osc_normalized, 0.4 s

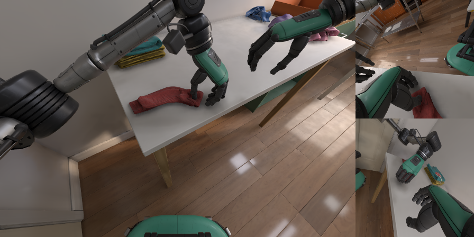R 577 -250 882, 1 10 -99, 18 98 10, 43, tips 15 18 124, 21 76 126, 4 76 126, -13 77 122, -28 79 109. L 517 -73 820, 6 17 -98, 32 93 18, 28, tips 15 -26 124, 21 -68 125, 4 -69 126, -12 -69 122, -28 -71 110. Base. Head 0 32. Camera 245 0 1087, 59 0 -80, 0 -100 0

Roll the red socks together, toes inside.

[0.002, -0.001, 0.003, 0.000, 0.000, 0.000, 0.09, 0.000, 0.000, 0.000, 0.000, 0.000, 0.000, 0.000, 0.000, 0.000, 0.000, 0.000, 0.000, 0.000, 0.000, 0.000, 0.003, 0.004, -0.025, 0.000, 0.000, 0.000, 0.43, 0.000, 0.000, 0.000, 0.000, 0.000, 0.000, 0.000, 0.000, 0.000, 0.000, 0.000, 0.000, 0.000, 0.000, 0.000, 0.000, 0.000, 0.000, 0.000, 0.000]
